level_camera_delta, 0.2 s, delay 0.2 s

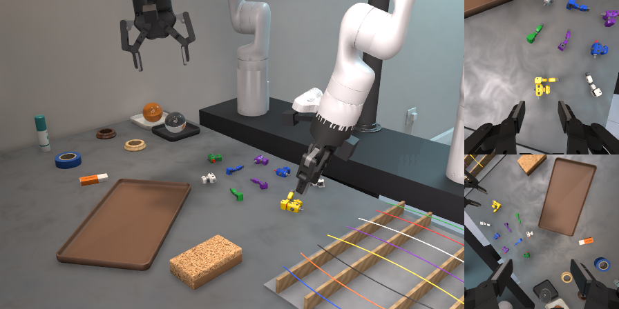R -145 237 1000, 11 99 -10, -99 11 -9, 85. L 146 441 866, -26 95 16, 53 0 85, 52. Camera 1248, 0 41 91, 100 1 0

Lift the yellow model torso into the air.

R500500500 L494519505501498500500
